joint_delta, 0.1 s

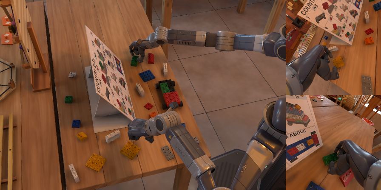R joints 18 66 -57 39 30 -53 59, 758 -220 25, 16 25 -95, 84 -54 0, 21, tips 16 22 106, 17 72 107, 6 44 75, -10 40 67, -22 39 59. L joints 66 80 -88 103 62 -61 30, 522 260 107, 0 0 -100, -98 18 0, 21, tips 16 -21 106, 17 -72 108, 6 -43 74, -10 -40 66, -22 -39 60. Torso joints 485. Base. Camera 272 844 1129, 25 -59 -77, -92 -38 0

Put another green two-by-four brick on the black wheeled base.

R499498500497498504502500t500501500i499500500m500500500r500500500l500500500 L500500500500500501500500t500500500i500500500m500500500r500500499l500499500 B500500500
